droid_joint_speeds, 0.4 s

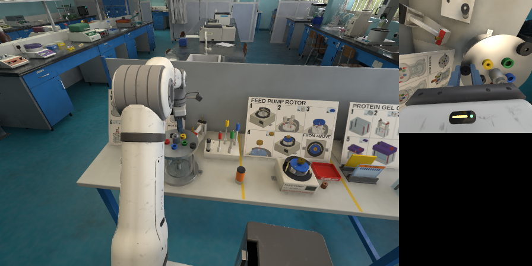R joints 82 30 83 0 66 -104, 142 -588 976, 1 -1 -100, -37 93 -1, 23. Torso joints 412. Base. Head -80 37. Camera -61 64 1458, 14 -78 -60, -98 -17 0

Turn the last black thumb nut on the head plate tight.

[0.00, 0.01, -0.01, 0.00, 0.00, 2.02, 0.88, 0.000, 0.000, 0.000, 0.000, 0.00, 0.00]
